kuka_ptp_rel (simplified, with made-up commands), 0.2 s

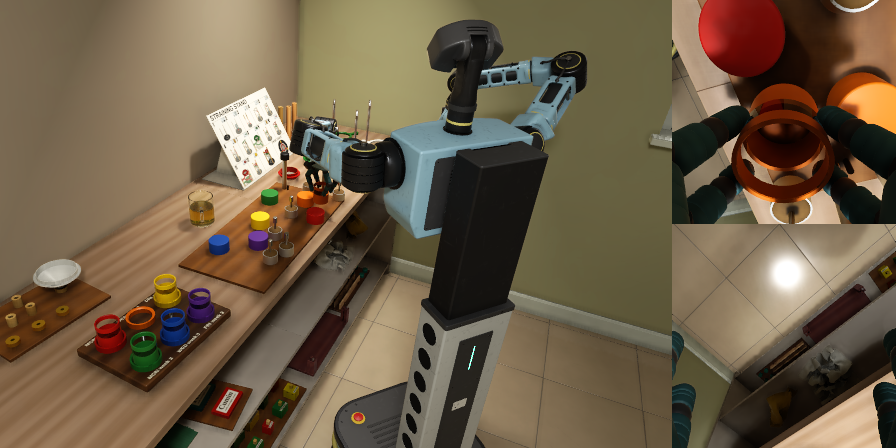R joints -23 126 28 122 119 -73 -46, 395 -265 283, 0 0 -100, 0 100 0, 112, tips 19 -66 131, 19 66 131, -19 66 131, -19 -66 131. L joints 85 9 -105 49 -84 75 65, 592 87 101, 0 1 -100, 91 42 0, 37, tips 19 26 130, 19 -27 131, -19 -26 131, -19 26 131. Torso joints 742. Base. Camera -861 782 927, 76 -40 -51, -43 -90 6

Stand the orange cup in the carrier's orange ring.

R: PTP_REL {A1 -0.04, A2 0.02, A3 0.02, A4 -0.05, A5 0.02, A6 0.00, A7 -0.03}
L: PTP_REL {A1 4.14, A2 9.36, A3 0.25, A4 12.78, A5 -0.04, A6 1.75, A7 3.03}
L: GRIP(22.0)
L: SET_thumb({thumb_x -0.8, thumb_y -1.5, thumb_z -0.5})
L: SET_index({index_x 0.0, index_y 3.2, index_z -1.2})
L: SET_middle({middle_x 0.0, middle_y 2.4, middle_z -1.3})
L: SET_ring({ring_x 0.0, ring_y -3.2, ring_z -1.4})
